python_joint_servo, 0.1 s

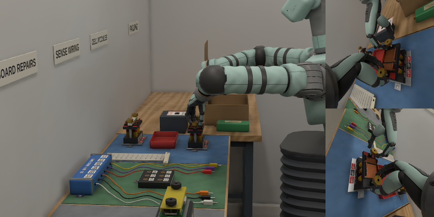R joints 92 48 -76 94 106 -57 14, 544 -15 105, -1 -2 -100, 40 92 -2, 29, tips 12 20 105, 20 61 105, 6 60 105. L joints 91 61 -78 118 78 -69 78, 513 89 106, 0 1 -100, -88 48 1, 27, tips 12 -20 104, 21 -59 105, 5 -60 105. Torso joints 187. Base. Camera -158 1972 588, 39 -90 -21, -92 -39 -2
right.servo_j([1.609, 0.835, -1.330, 1.642, 1.845, -0.989, 0.245])
right.gripper.move(0.029)
right.move_thumb(0.012, 0.020, 0.105)
right.move_index(0.020, 0.061, 0.105)
right.move_middle(0.006, 0.060, 0.105)
left.servo_j([1.585, 1.067, -1.363, 2.059, 1.355, -1.210, 1.354])
left.gripper.move(0.027)
left.move_thumb(0.012, -0.020, 0.104)
left.move_index(0.021, -0.059, 0.105)
left.move_middle(0.005, -0.060, 0.105)
torso.move(0.187)
base.move(0.000, 0.000, 0.000)

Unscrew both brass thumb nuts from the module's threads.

right.servo_j([1.706, 0.845, -1.457, 1.790, 1.454, -1.031, 1.070])
right.move_thumb(0.013, 0.018, 0.105)
right.move_index(0.020, 0.060, 0.105)
right.move_middle(0.005, 0.061, 0.105)
left.servo_j([1.528, 1.103, -1.309, 1.930, 1.668, -0.949, 0.510])
left.gripper.move(0.029)
left.move_thumb(0.012, -0.019, 0.104)
